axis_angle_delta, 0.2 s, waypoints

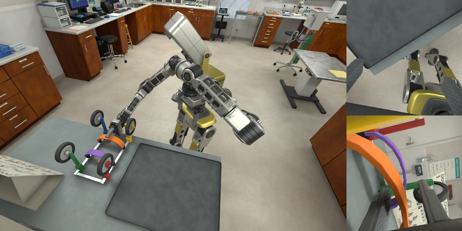R 618 -50 98, 71 70 0, -1 1 100, 40. L 266 240 388, 0 0 -100, 0 -100 0, 110. Base. Camera 616 678 883, -39 -63 -67, -87 50 5

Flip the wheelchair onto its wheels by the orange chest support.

right position: 0.0 -0.1 0.0; rotation: -0.55 -0.45 -0.70 0.6; gripper: 0.0
left position: 0.0 0.0 0.0
base: 0.0 0.0 -0.1
